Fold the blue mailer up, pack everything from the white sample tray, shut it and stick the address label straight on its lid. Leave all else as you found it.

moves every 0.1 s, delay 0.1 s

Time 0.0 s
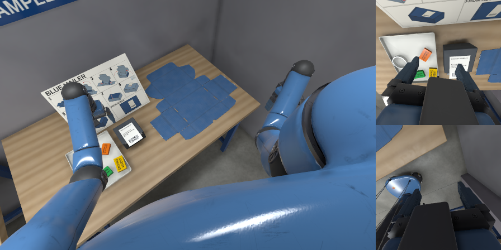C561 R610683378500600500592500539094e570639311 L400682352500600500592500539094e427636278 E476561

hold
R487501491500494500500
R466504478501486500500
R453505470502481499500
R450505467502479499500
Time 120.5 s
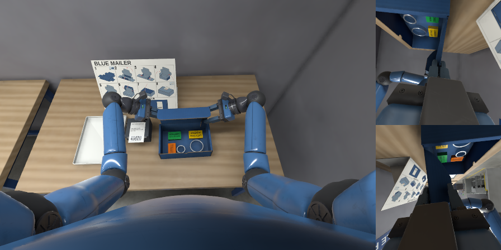C561 R520677357418557505508520402046e556650275 L474677359581557510499483599008e440650274 E498561

R501510482523486497500 L502508482522499500500
R503511484523486495500 L502510483522499500500
R503512486523486493500 L502512484522499500500
R503513487522486492500 L501513485522499500500
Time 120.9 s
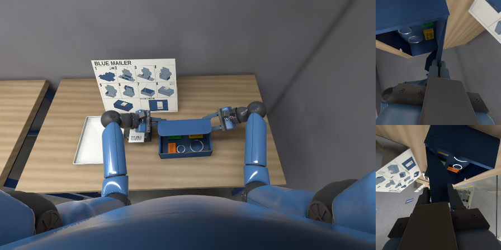C561 R521682350421561509530551420046e555652266 L474680351581551529500451587008e443654256 E498561

R503514489521487492500 L501514487521499500500
R502514491520489492500 L501515489519499500500
R501513493518491492500 L501514491517499500500
R501512494516493492500 L500513494515499499500
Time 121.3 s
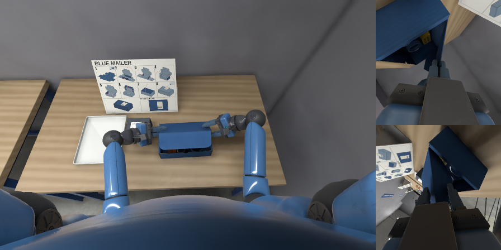C561 R522687345427567516550567445046e554654257 L474685345580541544500426568008e446654242 E498561

R501511495514494492500 L500513495514500499500
R500509497511495493500 L500511497511500499500
R500505499506498497500 L501507499505499499500
hold
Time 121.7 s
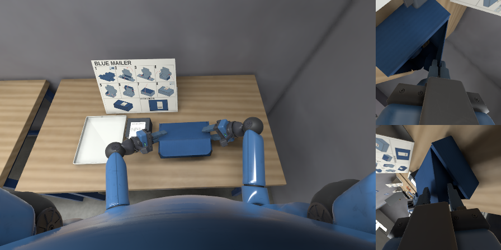C561 R522691343432570523559570460045e553654251 L474688343580533550501416555008e447653238 E498561

hold
R514488502499500500527
R526474501499502500500
R520464492494511501500
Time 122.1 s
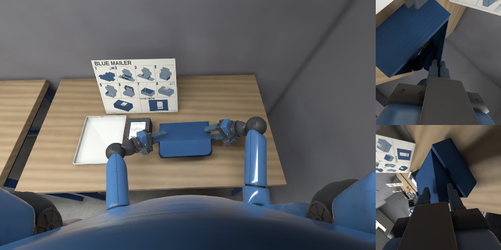C561 R528685343432570523558570459045e553654252 L475688343580534550501416555008e447653238 E498561

R504461482488522502500
R483468475485527503500
R465479473484528503500
R455490477485527503500
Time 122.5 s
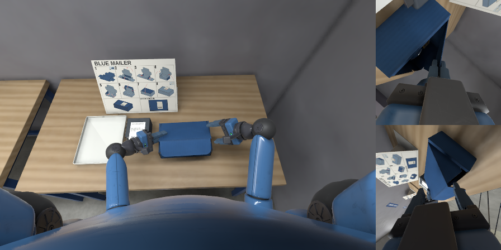C561 R522672333441574532535560428072e552653239 L475689343580534550501416554008e447653238 E498561

R452499483488524503500
R450507489490520503500
R449513494491516503500
R449519497494510502500
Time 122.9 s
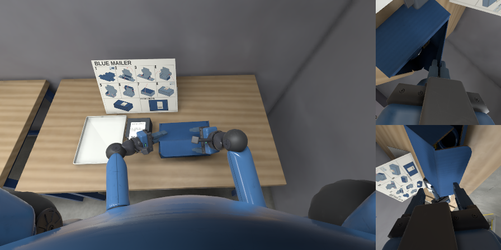C561 R500674328449578538507547412072e559653235 L475689343580534550501416554008e447653238 E498561

R453523499
R471522505
R490519512
R499515517
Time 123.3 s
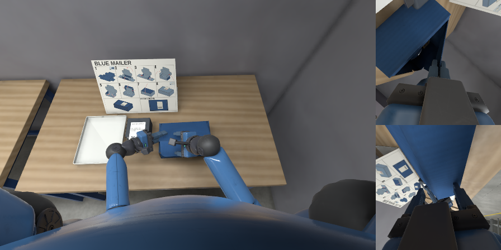C561 R487683329450578538504545411072e558653241 L475689343580534550501416554008e447653238 E498561

R500513520500501500500 L500501501
R499509522
R499506521500500500500 L500502500500500499500
R499507513 L500505498504501499500
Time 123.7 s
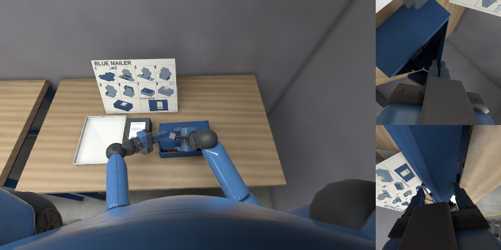C561 R487687338450578537503545411073e554654247 L475689343579534551501416554008e447653237 E498561

R499511503 L500509496509501499500
R499513498 L500511494511500499500
R500513497500500500503 L500511494511500499500
R500509491494499501500 L500508496506501499500
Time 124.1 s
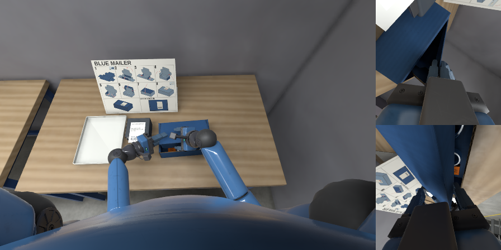C561 R487693338450578537504544410073e554654246 L475692342579525556501408539008e448653235 E498561

R501504484488499501507
R505500485488501498500
R509497488490502495500 L500501499
R511495488490502493500
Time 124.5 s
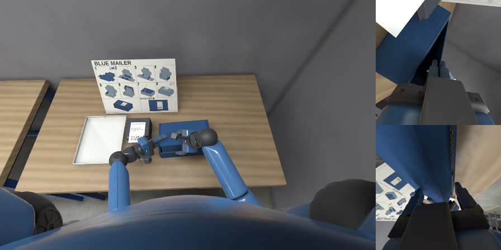C561 R489693332452584524503529404080e554654247 L475693341579524556502407537008e448653235 E498561

R510496489491502493500
R506498493495501496500
R503500497
hold
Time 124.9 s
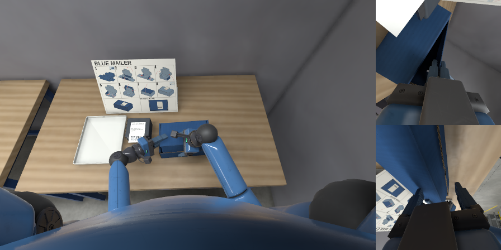C561 R492692329458589518504522402081e553654249 L475693341580524555502407537008e448653235 E498561

hold
L499500500499499499510
L500500500499499499505
hold
hold
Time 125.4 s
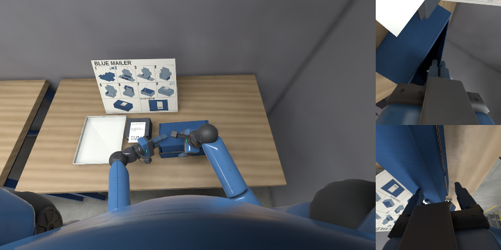C561 R492692329458589518504522402080e553654248 L475693341580524556501407538018e448653235 E498561

R500501500499500500500 L496499500
L478497496500500499500
L459494491
L451487488
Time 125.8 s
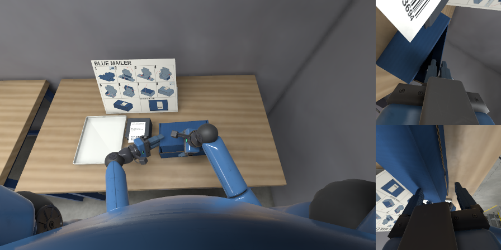C561 R492692329458589518504521402080e553654249 L465692339580523556500407538013e449653237 E498561

R500502500 L456483487
R501505500498498500500 L474489492
R501510501497497500500
R501513500498498500500 L500500500
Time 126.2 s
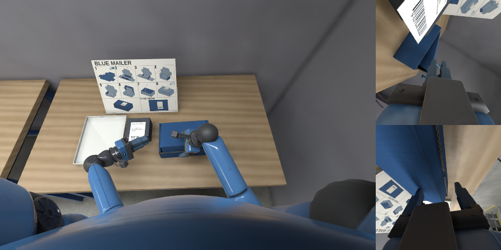C561 R492694329457589515506519402080e553654250 L453688336580523556500407538013e450653240 E498561

R501514498498499500500
R501514498497500500500
R500512499497500500500
R500510499
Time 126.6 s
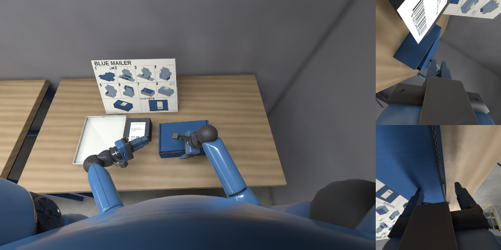C561 R493700328457590511507516402080e553654250 L453688335580523556500408538013e450653239 E498561

R500508499498500500500
R500505500
hold
hold
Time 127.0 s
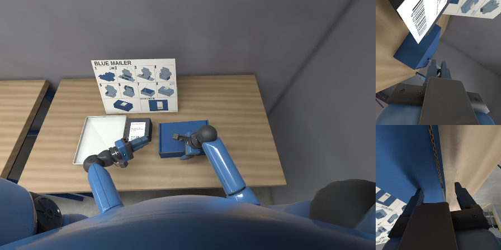C561 R493702328457590510507514401080e552654250 L453688335580523556500408538013e450653239 E498561

hold
hold
L499500501
hold
L500500501
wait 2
R501476501 L497492520500501502513
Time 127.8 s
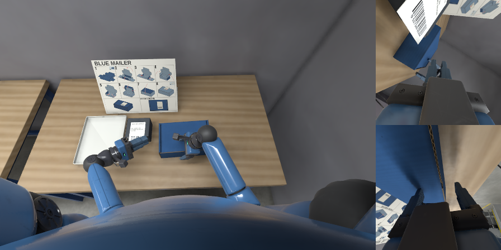C561 R493702328457590510507515401080e552654250 L453688336580523556500408538013e450654240 E498561

R506453504500498498460 L497486540500503504500
R521457516504493496460 L510492546500505505500
R537474528508487493460 L525503542500505507500
R548488532510484492460 L543508522501506508500
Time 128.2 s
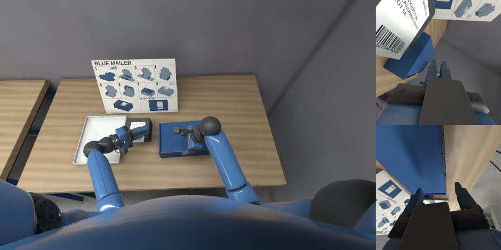C561 R499687332460591511515518403070e551654255 L456684352581528551508408538023e443654252 E498561

R554495531511483491460 L553508501501506508500
R558497526512483491460 L536505493500504505500
R558497522512483490466 L512501495
R558497518512483490500
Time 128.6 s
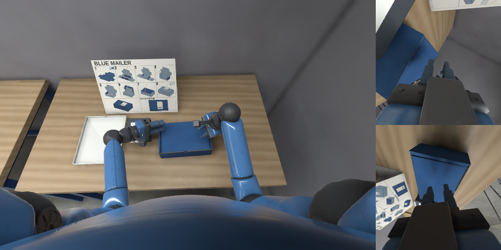C561 R523684345468593517542530414013e551653259 L472687354582535546519409536026e443654251 E498561

R559496514512482490500
R561494506513481489500
R561493498514481488500
R560492489514480488500
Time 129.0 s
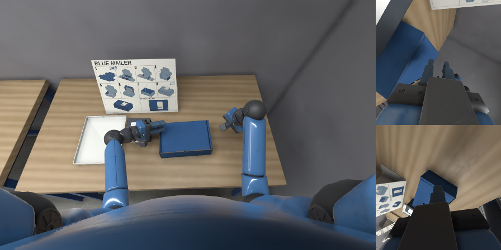C561 R549682348476593527568536436000e554654256 L472687354582535546519409536026e444654250 E498561

R554491483513481489500
R533494487508488493500
hold
hold
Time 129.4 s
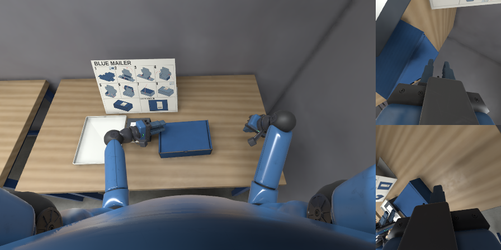C561 R567680344480591536584535458000e553654252 L472687354582535546519409536026e444654251 E498561

R500500501500500499500
hold
hold
hold
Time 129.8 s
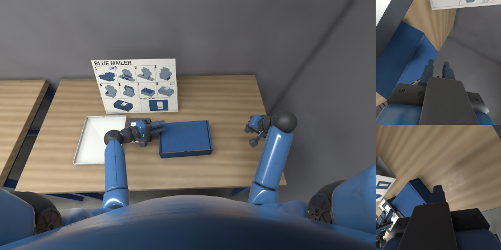C561 R567680343481591536584534458000e554654251 L472687354582535546519409536026e444654250 E498561

R500499500 L501499498
hold
hold
L500499500
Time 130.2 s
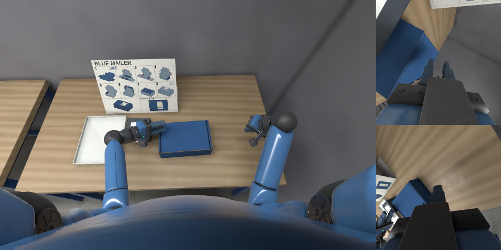C561 R567680344481591536584534458000e554654252 L472687353582535546519409536026e444654250 E498561

hold
hold
B499499503
B497496513
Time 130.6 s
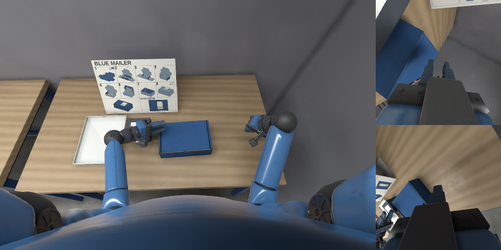C561 R567680344481591536584534458000e554654252 L472687353582535546519409536026e444654250 E498561

B495492528
B492488542
B490485553
B488483561
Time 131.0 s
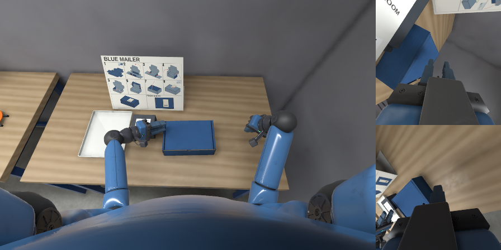C561 R567680343481591536584534458000e554654252 L472687353582535546519409536026e445654248 E498561

B487481568
B487480571
B488480569
B488482565
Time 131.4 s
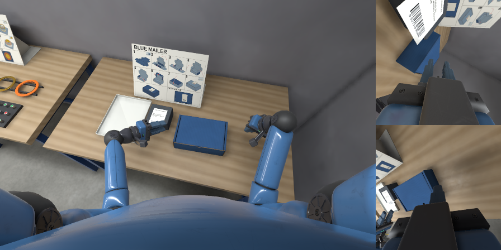C561 R567679344481591536584534458000e554654253 L472687353582535546519409536026e445654248 E498561

B489484559
B491487549
B493490537
B495494523
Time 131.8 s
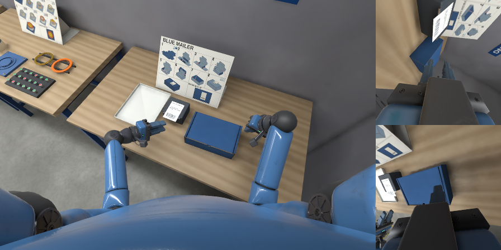C561 R567680344481591536584534458000e553654252 L472687353582535546519409536026e444654249 E498561

hold
L500501501
hold
hold
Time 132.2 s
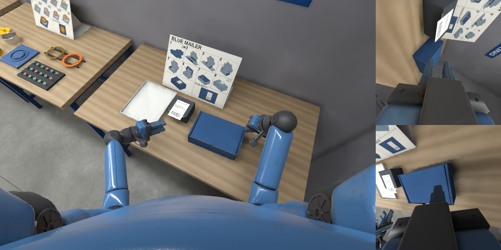C561 R567680344481591536584534458000e554654252 L472687353582535546519409536026e444654250 E498561

hold
hold
L502513514506500497500
L504526529511500495500
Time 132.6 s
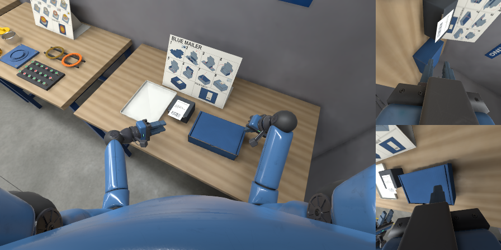C561 R567680344481591536584534458000e554654252 L472688354582534546518408535026e443654253 E498561

L506529535511500495500
L507526534510500495500
L512518530508500496500
L517510525505499498500
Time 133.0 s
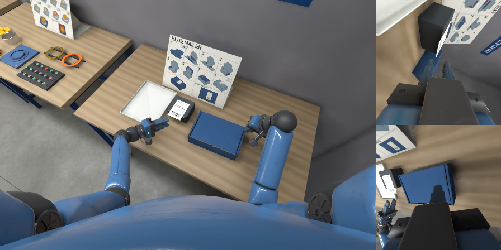C561 R567680343481591536584534458000e554654251 L476700368585519550510402519026e440650272 E498561

L518504520503499499500
L516502515
L509501509501500500500
hold
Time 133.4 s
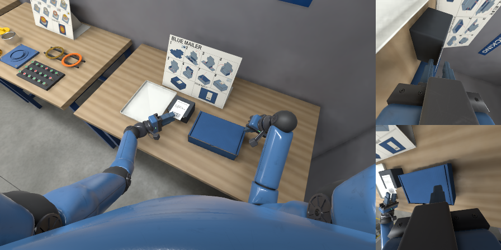C561 R567680344481591536584534458000e553654252 L483702377585515551508402515026e441646283 E498561

hold
L500500500500500500474
hold
hold
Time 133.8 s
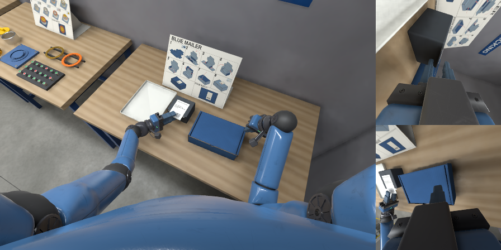C561 R567680344481591536584534458000e554654252 L483702377585515551508401515026e441646283 E498561

hold
hold
hold
hold
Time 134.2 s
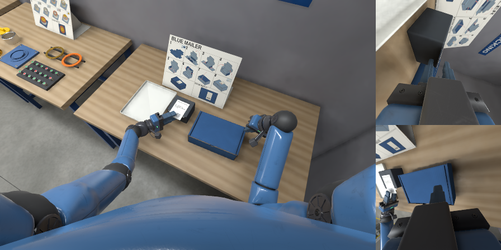C561 R567680344481591536584534458000e554654252 L483702377585515551508401515015e441646283 E498561

hold
L500502500
hold
hold
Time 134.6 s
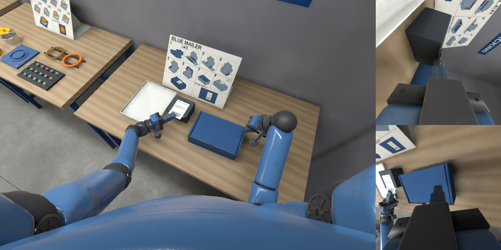C561 R567680344481591536584534458000e554654252 L483701378585514551508401514000e441646283 E498561

hold
L497501494
L494500488
L489496480498500501500
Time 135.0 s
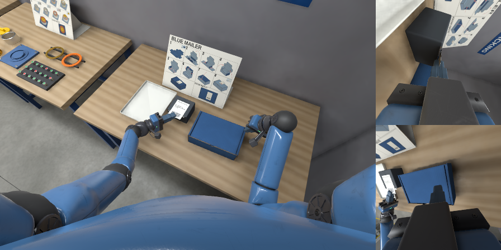C561 R567680343481591536584534458000e553654251 L483701376585514551508401514000e441648279 E498561

L486490476497500501500
L481480474496500502500
L479472474495500503500
L498468482495500503500
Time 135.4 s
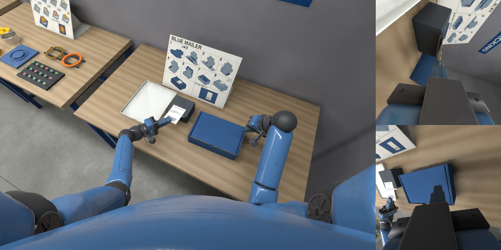C561 R567680344481591536584534458000e554654252 L476695366584519550511403520000e442653262 E498561

L524467492496499502500
L542473500498499501500
L551482503499499500500
L554490502
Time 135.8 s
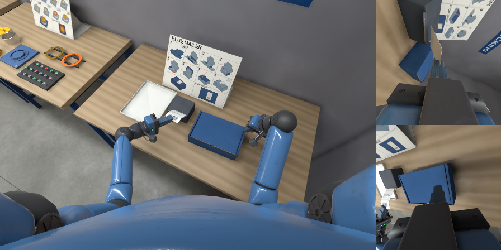C561 R567680344481591536584534458000e554654252 L487683363583525551514404525000e445654254 E498561

L555495499500499500500
L554498494499498500500
L553500488
L550500479500499500500
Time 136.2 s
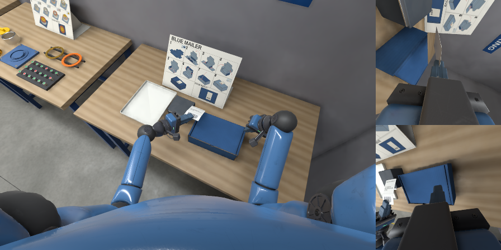C561 R567680344481591536584534458000e554654252 L511680361581526552513405527000e447654253 E498561

L547499470500499500500
L541499462499499500500
L534498458499499500500
L521497470
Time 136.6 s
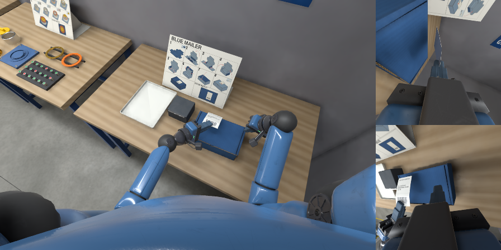C561 R567680344481591536584534458000e553654252 L530680347580527553513405528000e444654245 E498561

L508498489
hold
hold
hold
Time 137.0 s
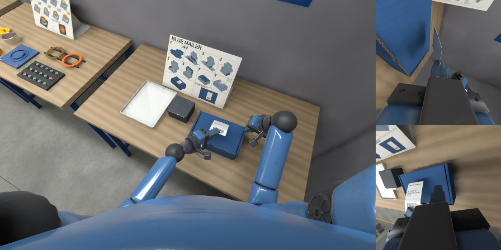C561 R567680344481591536584534458000e554654252 L534679342580527554513405528000e443654244 E498561

hold
L499500499
L498501500
hold
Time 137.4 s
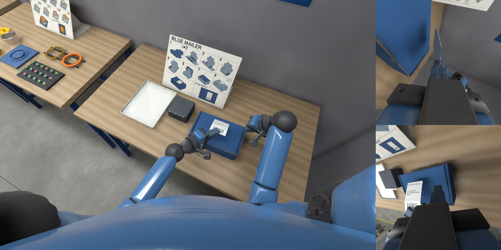C561 R567680344481591536584534458000e554654252 L534680342580527553513405528000e443654244 E498561

hold
hold
R492504507 L502510503501500500500
R484508514500499500500 L503520506503499499500
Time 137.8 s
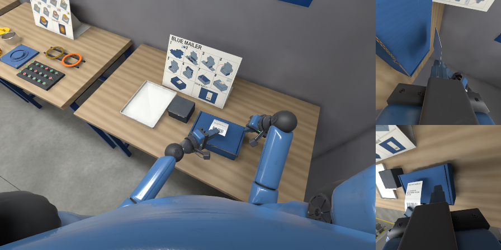C561 R567680344481591536584534458000e554654252 L534680342580526553513405528000e444654245 E498561

R481510517 L502523505503499499500
R481510517 L501522502502500499500
R481509517500499500500 L499520500502500499500
R482509517 L498519498
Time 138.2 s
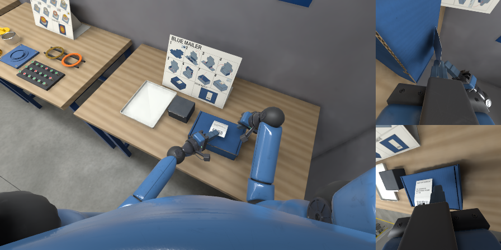C561 R559684352481591536585534459000e554654256 L535690344580523555511404524000e446654247 E498561

R482509516 L498517497501500500500
R483508515501499501500 L499514497502500500500
R490505509 L499509498
R497501503
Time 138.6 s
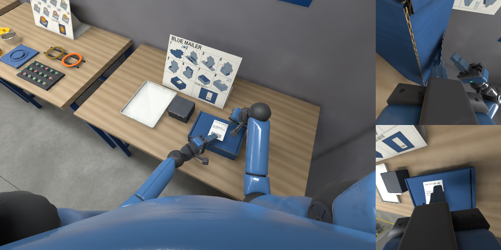C561 R551688359480591536585534461000e554653260 L534697343580521556511403522000e446654249 E498561

R500500500500500500500
hold
hold
hold
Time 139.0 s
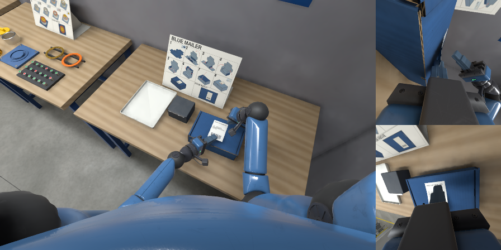C561 R551689359480591536585534461000e554653261 L534698343580521556511403522000e446654249 E498561

R499500500
R498500500
hold
hold
hold
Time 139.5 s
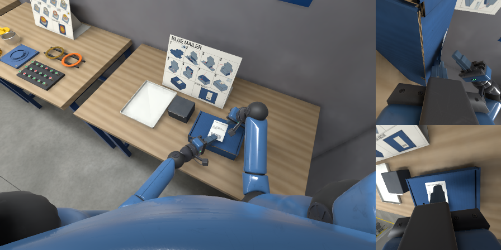C561 R551689359480591536585534460000e554653260 L534698343580521556511403522000e446654249 E498561

R489507505
R479514510
R478515510
R483514507
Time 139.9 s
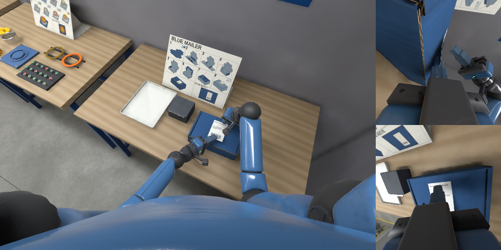C561 R544693362480591536585534460000e553653262 L534698343580521556511403522000e446654249 E498561

R490514504
R496514502
R499513500
R500511499 L501499500500500499510
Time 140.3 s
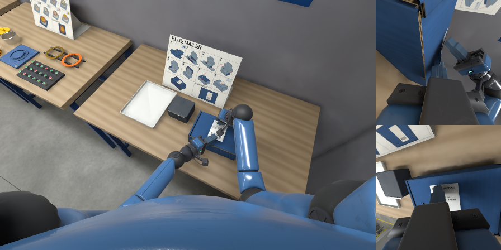C561 R541699364480591536585534461000e553653263 L534698343580521556511403522000e446654249 E498561

R500508499 L500498500500500499509
L500497499
L500498499
L497499498
